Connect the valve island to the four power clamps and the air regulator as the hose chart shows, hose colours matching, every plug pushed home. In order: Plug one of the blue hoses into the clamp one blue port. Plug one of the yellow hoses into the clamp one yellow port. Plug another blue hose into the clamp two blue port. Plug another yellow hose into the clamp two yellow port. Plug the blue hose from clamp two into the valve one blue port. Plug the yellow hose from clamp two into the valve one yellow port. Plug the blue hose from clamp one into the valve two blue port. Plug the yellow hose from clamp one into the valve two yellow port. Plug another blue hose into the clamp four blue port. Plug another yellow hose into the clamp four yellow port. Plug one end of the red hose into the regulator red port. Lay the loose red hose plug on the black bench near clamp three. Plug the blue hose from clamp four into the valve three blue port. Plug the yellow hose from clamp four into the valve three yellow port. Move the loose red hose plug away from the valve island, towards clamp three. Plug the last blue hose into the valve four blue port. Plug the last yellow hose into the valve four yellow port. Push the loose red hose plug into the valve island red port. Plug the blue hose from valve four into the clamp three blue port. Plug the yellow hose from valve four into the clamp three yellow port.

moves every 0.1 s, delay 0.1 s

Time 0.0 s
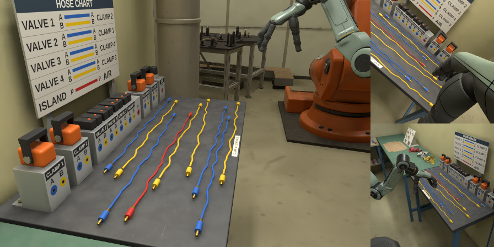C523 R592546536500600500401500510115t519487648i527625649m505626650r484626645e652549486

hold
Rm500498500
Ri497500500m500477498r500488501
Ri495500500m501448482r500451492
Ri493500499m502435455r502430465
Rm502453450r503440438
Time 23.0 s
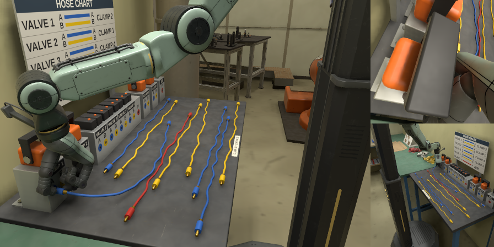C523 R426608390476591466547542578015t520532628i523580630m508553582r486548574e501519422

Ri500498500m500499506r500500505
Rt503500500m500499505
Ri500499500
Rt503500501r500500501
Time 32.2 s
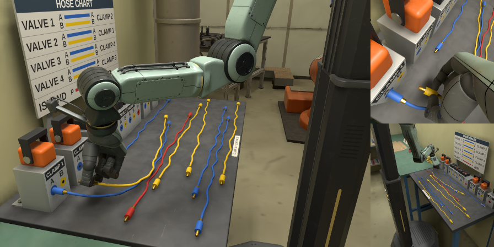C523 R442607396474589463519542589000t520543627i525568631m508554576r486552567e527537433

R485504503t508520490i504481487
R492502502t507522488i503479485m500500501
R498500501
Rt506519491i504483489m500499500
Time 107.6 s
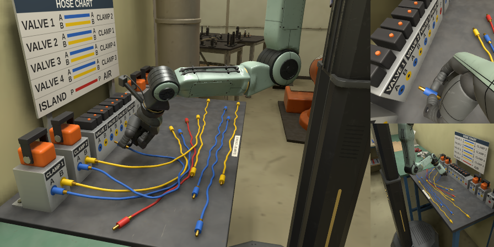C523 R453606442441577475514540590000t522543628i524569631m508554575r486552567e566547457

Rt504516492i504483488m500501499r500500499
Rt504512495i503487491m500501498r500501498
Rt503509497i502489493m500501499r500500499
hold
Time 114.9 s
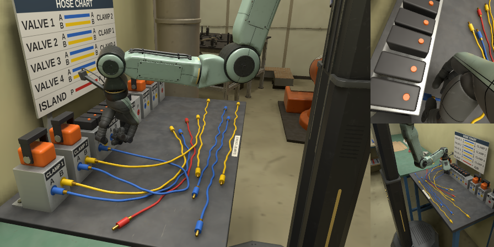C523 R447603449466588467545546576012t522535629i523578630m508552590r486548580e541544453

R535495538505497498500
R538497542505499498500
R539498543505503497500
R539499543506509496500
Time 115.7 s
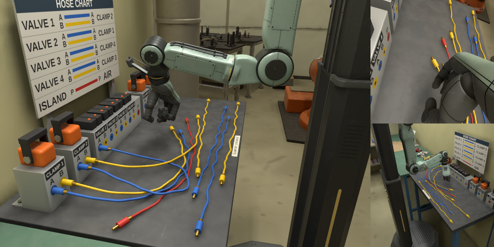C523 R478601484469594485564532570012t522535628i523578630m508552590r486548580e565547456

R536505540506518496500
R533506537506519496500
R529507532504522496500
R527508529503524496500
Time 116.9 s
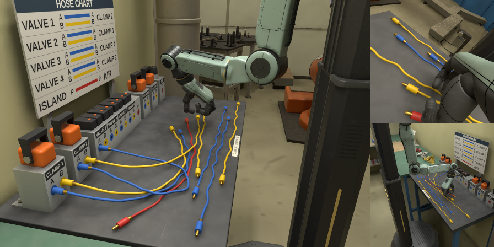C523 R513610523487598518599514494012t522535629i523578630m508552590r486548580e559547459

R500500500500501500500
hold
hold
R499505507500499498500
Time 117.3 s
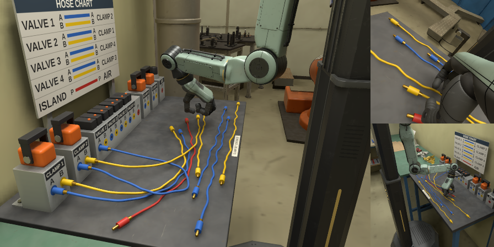C523 R513610524487598518599514494012t522535629i523578630m508552590r486548580e558547460

R498510514500498496500
R497513516500498495500
R497514515500498496500
R498513510
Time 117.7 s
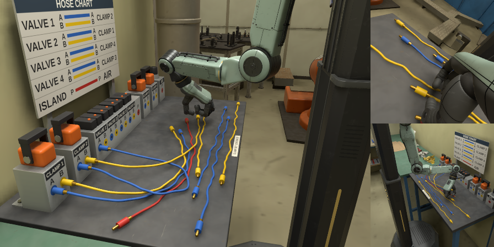C523 R512616530493598517600508496012t522535629i523578630m508552590r486548580e552546464

R500512504
R503509501
R505507500
R504507501500500500500t500503500i500498501
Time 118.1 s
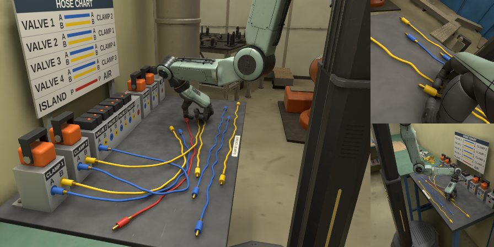C523 R513619531494598518600507497011t522535629i524576629m508552590r486548580e552546465

R502506501t500505500i500498502
hold
Ri500499503
Rt500502500i500499503
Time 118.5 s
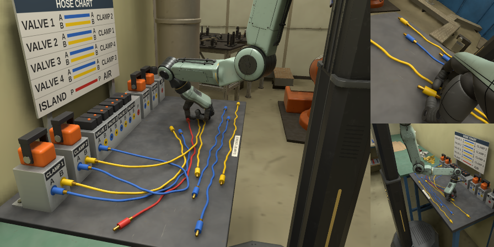C523 R514619531494598518600506496005t522538629i524572628m508552590r486548580e552546465

Rt500502500i500499503
Rt500503500i500501503
Rt500503498i500499501
Rt501512494i501491497m500500497r500500497
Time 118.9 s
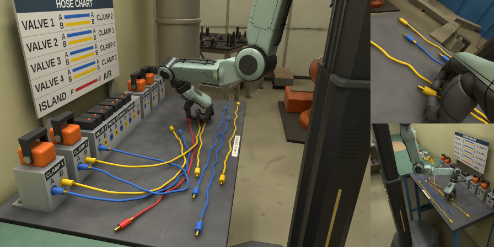C523 R514619531494598518600506496002t523541629i525571628m508552590r486548580e552546465

Rt502520489i503483492m500500496r500500496
Rt503521488i504481490
Rm500500496r500500496
Rt502520489m500500496
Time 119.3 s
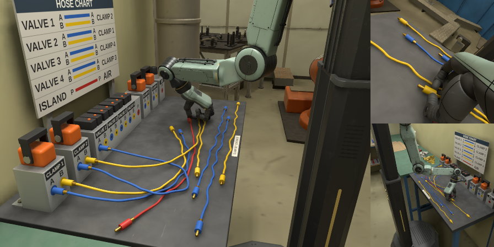C523 R514619531494598518600506496000t523544627i525571628m508552586r486548576e552546465

Rm500500496r500500497
Ri504480490m500500496r500501497
hold
Rm500500496r500501497
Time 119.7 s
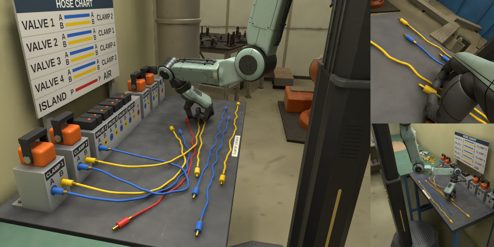C523 R514619531495598518600506496000t523544627i524571629m508553580r486549571e552546465

hold
R497501500t502520489i504480489m500501497r500501497
R496492498500498501500
R492484490500495502500
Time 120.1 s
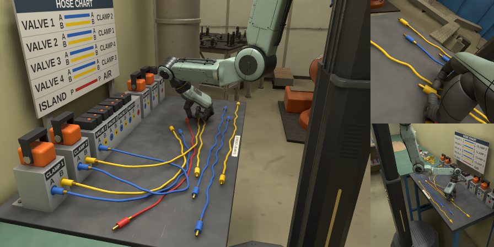C523 R513617531494598518600506497000t523544627i525571630m508553576r486550568e552546464

R486479479500490503500m500501499r500502499
R481478468499484504500t501516492i503483491r500502499
R475478460499481505500t502518490i504482489r500501499
R472480457499479506500t502520489i504480488
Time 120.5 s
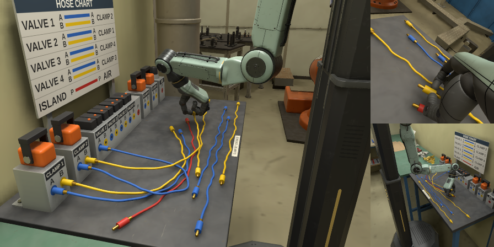C523 R504608518485598515597512519000t523544628i524570630m508554576r486552567e559547458

R470483456499477506500t503521488i505479487
R471487456497476506500
R471491456496476506500t503521487
R470494456496475506500
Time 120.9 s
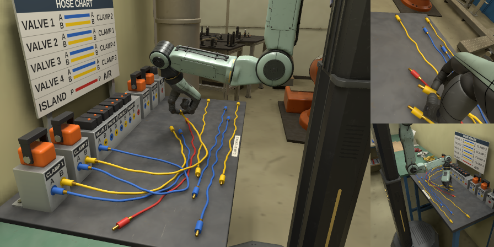C523 R493602500474596507586519547000t523544628i524570630m508554576r486552567e566547455

R470497455496475506500
R470501454495475506500
R469503454495475506500
R468504454495475505500
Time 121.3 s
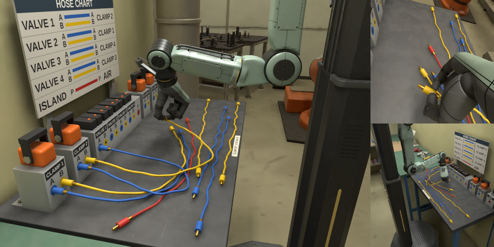C523 R479601480467594491561528574000t523544628i524570630m508554576r486552567e568547456

R468506453494475504500
R469507455494476504500
R472507460494479504500
R476506468495482503500
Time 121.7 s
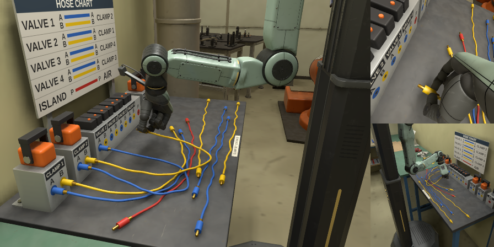C523 R463604457469590471526537589000t523544628i524570630m508554576r486552567e563547456

R480506477496485502500
R482505486497490502500
R483505494
R483504499
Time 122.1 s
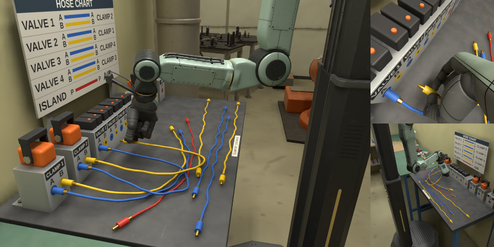C523 R455607450472589463511541591000t523544628i524570630m508554576r486552567e557547455

R484504502
R488503503t502520489i504480488
Rt501516492i503484491m500500499
R500500500500500500500t501512494i503487493r500501499
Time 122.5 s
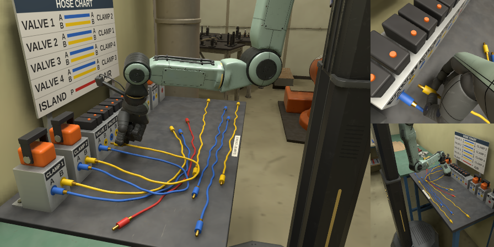C523 R450608451472589463511541590000t523544628i524570631m508554575r486552567e552546454

Rt501509495i502490494
hold
Rr500499501
hold
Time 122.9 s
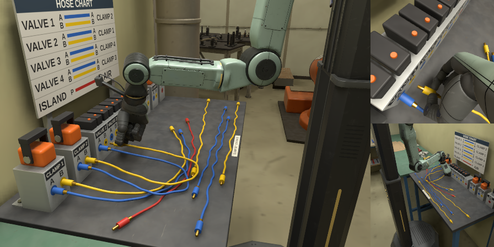C523 R450608450472589463511541590000t522544628i524570630m508554575r486553566e552546454

R500500500500501499500
R499499500499505498500
R498498500499508498500
R497498500499508497500
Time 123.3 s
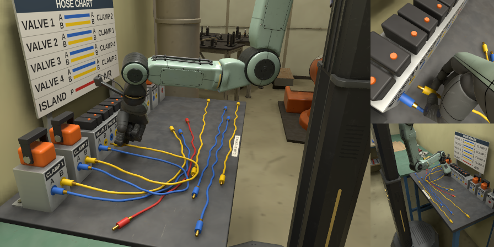C523 R450608451472589463516542589000t522544628i524570630m508554575r486552567e550546454

R498499500499507497500
hold
hold
hold
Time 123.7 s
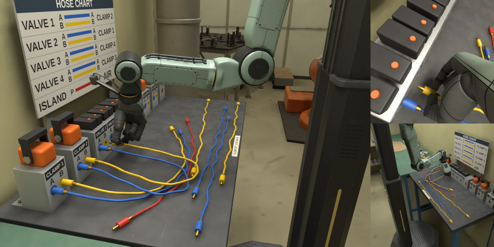C523 R449608451471589465525542587000t522544628i524570630m508554575r486552567e547546454

R500500500
R497500500
R495500500
R494500501500500501500
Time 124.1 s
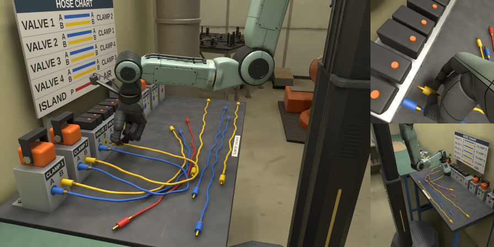C523 R448608451472589465524542587000t522544628i524570630m508554575r486552567e546545454

R495500501
R496500501
R496500501
R495500501
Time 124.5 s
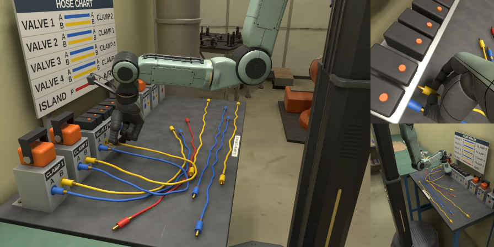C523 R446608451471589465524542587000t522544628i524570630m508554575r486552567e545545454

R496500501
Rt501511495i502489494m500500501
Rt502513494i503487493
Rt502515492i503484491
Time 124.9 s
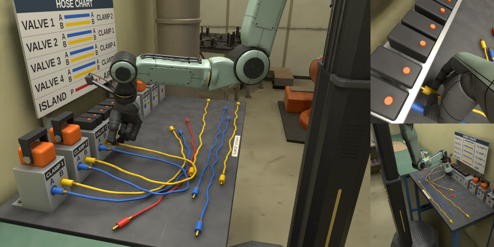C523 R446608451471589465524542587000t522544628i524571630m508554575r486552567e544545454

Rt503517491i504482490
Rt503520488i504480487
R496499501499503499500t504521487i505479486
R493499502498506497500
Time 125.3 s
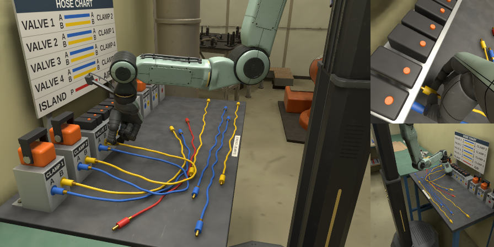C523 R445608452471589465527543586000t522544628i524571631m508554576r486552567e543545454

R491499502498508497500
R489499503497509497500
R489499503497509497500
R488498504497509497500
